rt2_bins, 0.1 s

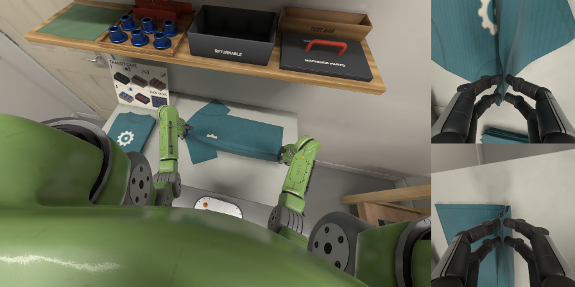R 476 -269 105, 21 0 -98, -98 0 -21, 1, tips 18 -10 145, 18 8 144, -18 8 144, -18 -9 144. L 476 328 107, 22 -1 -98, -98 1 -22, 2, tips 18 10 144, 18 -8 144, -18 -10 144, -18 9 144. Base. Camera 93 17 871, 43 12 -90, 27 -96 0

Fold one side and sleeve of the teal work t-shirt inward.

0 134 128 133 128 123 128 255 128 128 128 128 128 128 128 128 128 128 128 128 134 128 133 128 123 128 255 128 128 128 128 128 128 128 128 128 128 128 128 128 128 128
